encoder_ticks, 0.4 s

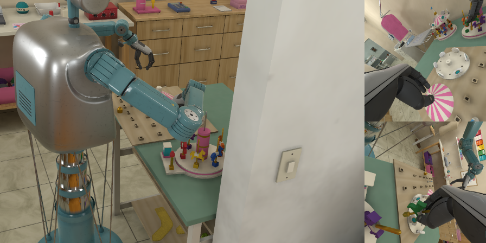R joints 49 47 -60 104 80 -50 -71, 475 -132 164, 48 10 -87, -23 97 -1, 7, tips 15 34 124, 21 56 126, 5 56 126. L joints 54 56 -51 99 70 -58 -2, 526 271 220, 4 0 -100, -81 58 -3, 18, tips 15 -30 124, 21 -63 125, 4 -63 125. Torso joints 393. Base. Camera -609 -1416 1084, 56 67 -50, 79 -61 7
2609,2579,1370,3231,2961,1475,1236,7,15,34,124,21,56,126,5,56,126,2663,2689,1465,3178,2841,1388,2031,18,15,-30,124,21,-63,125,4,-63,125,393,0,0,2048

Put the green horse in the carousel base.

2559,2602,1439,3320,2551,1419,1850,0,17,50,119,20,46,122,5,50,123,2663,2688,1465,3178,2840,1387,2031,18,15,-30,124,21,-63,125,4,-63,125,393,0,0,2048
